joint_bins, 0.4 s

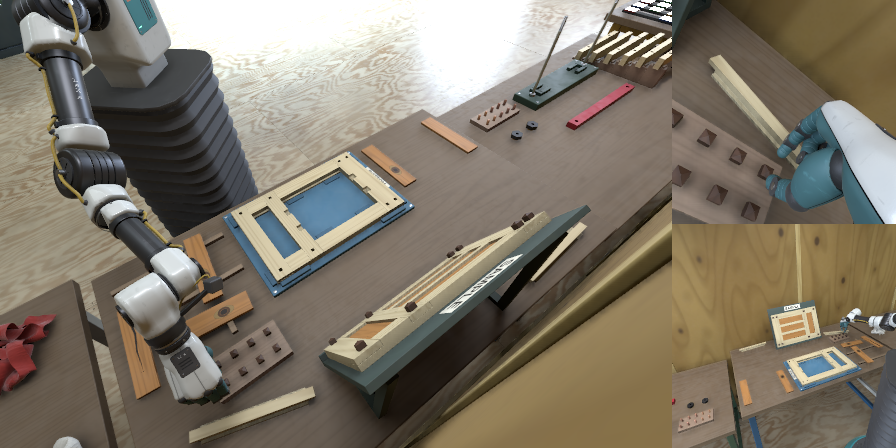R joints 23 47 48 31 -46 20, 430 -710 883, 0 0 -100, 71 -70 0, 10, tips 15 29 124, 15 65 125, 6 44 75, -10 40 66, -21 39 60. Torso joints 437. Base. Camera 718 -814 1560, -16 60 -79, 98 18 -6

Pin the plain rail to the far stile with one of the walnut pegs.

132 123 116 123 134 126 28 128 128 128 128 128 128 128 128 128 128 128 128 128 128 128 128 128 128 128
